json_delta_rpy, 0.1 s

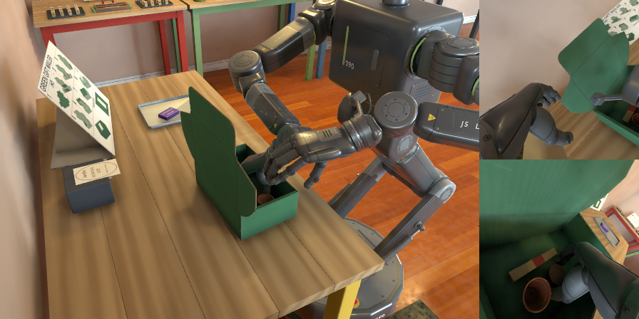R 422 41 798, 0 0 -100, 57 -82 0, 56, tips 15 11 125, 24 82 126, 6 82 125, -10 40 66, -21 39 59. L 452 248 1010, 37 -14 -92, -86 31 -40, 73, tips 15 -3 124, 21 -91 126, 4 -91 125, -13 -91 122, -27 -92 108. Base. Camera 783 714 1463, -35 -73 -59, -90 43 -1

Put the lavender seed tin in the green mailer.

{"right": {"position": {"x": -0.3, "y": -0.9, "z": 0.0}}}
